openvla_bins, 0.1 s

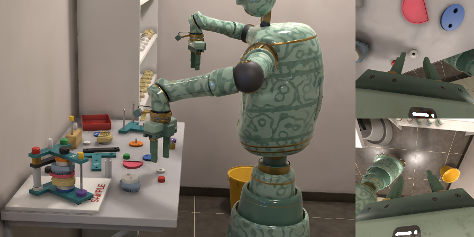R 81 -243 2449, -3 96 26, -26 -26 93, 60. L -57 121 1681, -3 96 28, 64 -20 75, 47. Base. Camera 1486, 3 -96 -28

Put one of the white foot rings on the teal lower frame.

128 128 128 128 128 128 139 129 128 127 128 128 128 108 128 128 128
